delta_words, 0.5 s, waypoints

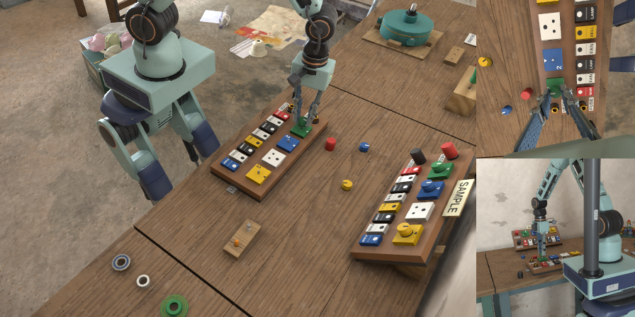R 195 691 796, 0 100 0, -89 0 45, 24. Base. Camera 777, 1 74 68, 100 -2 0

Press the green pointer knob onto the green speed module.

R down 18 near 1 ccw 1 close 10 B500500500
